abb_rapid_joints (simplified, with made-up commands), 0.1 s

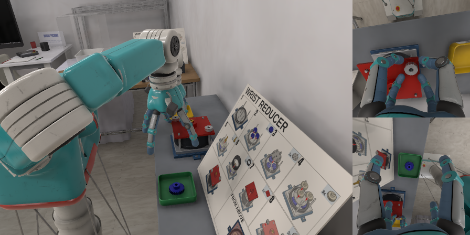R joints 126 77 -91 113 -56 92 99, 386 -251 192, 0 1 -100, -77 64 0, 126, tips 0 -73 123, 72 0 123, 0 72 123, -72 0 123. L joints 100 36 -67 96 -79 97 -151, 429 50 94, 0 0 -100, -60 80 0, 43, tips 0 28 123, 28 0 123, 0 -28 123, -28 0 123. Torso joints 320. Base. Camera 363 -820 510, 7 90 -43, 99 -11 -8
T_ROB_R: MoveAbsJ [125.5,77.4,-91.2,113.0,-56.0,92.1,98.9], v10, fine, tool0;
T_ROB_R: g_MoveTo 126.1;
T_ROB_R: Set_thumb [0.0,-72.6,123.2];
T_ROB_R: Set_index [72.4,0.0,123.3];
T_ROB_R: Set_middle [0.0,72.4,123.3];
T_ROB_R: Set_ring [-72.4,0.0,123.3];
T_ROB_L: MoveAbsJ [100.5,36.1,-67.1,96.1,-78.5,97.1,-151.1], v10, fine, tool0;
T_ROB_L: g_MoveTo 43.0;
T_ROB_L: Set_thumb [0.0,28.1,122.6];
T_ROB_L: Set_index [28.3,0.0,123.0];
T_ROB_L: Set_middle [0.0,-28.3,122.8];
T_ROB_L: Set_ring [-28.4,0.0,123.0];
Set_torso [319.8];
Set_base [0.0,0.0,0.0];

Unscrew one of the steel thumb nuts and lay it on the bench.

T_ROB_L: MoveAbsJ [99.8,35.8,-66.3,96.1,-79.1,97.8,-162.7], v40, fine, tool0;
T_ROB_L: g_MoveTo 43.1;
T_ROB_L: Set_thumb [0.0,27.9,122.8];
T_ROB_L: Set_index [28.0,0.0,122.5];
T_ROB_L: Set_middle [0.0,-27.6,123.0];
T_ROB_L: Set_ring [-28.3,0.0,123.2];
Set_base [0.2,0.0,0.0];
